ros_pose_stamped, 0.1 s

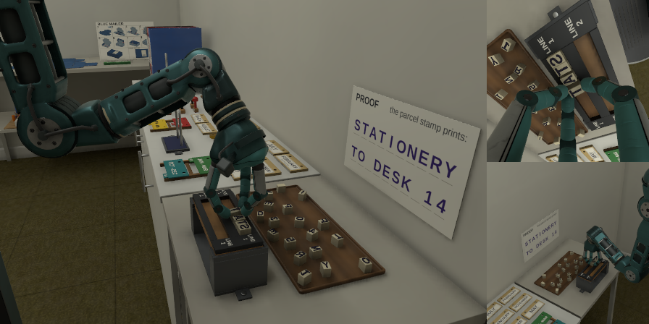R 403 -106 839, 4 1 -100, -51 86 -1, 14, tips 0 -8 152, 25 14 154, -7 4 153. Base. Camera 236 -663 1173, 27 88 -39, 96 -29 0
pose: {position: {x: 0.4029, y: -0.1060, z: 0.8390}, orientation: {x: -0.267, y: 0.963, z: 0.000, w: 0.023}}
gripper: {position: 0.0137}
thumb: {thumb_x: 0.0000, thumb_y: -0.0084, thumb_z: 0.1520}
index: {index_x: 0.0249, index_y: 0.0144, index_z: 0.1535}
middle: {middle_x: -0.0073, middle_y: 0.0042, middle_z: 0.1526}
base: {forward: 0.0000, left: 0.0000, turn_left: 0.000}

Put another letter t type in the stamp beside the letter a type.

pose: {position: {x: 0.4055, y: -0.1090, z: 0.8359}, orientation: {x: -0.266, y: 0.964, z: 0.008, w: -0.001}}
gripper: {position: 0.0003}
thumb: {thumb_x: 0.0000, thumb_y: -0.0057, thumb_z: 0.1506}
index: {index_x: 0.0182, index_y: 0.0106, index_z: 0.1514}
middle: {middle_x: -0.0030, middle_y: 0.0016, middle_z: 0.1504}
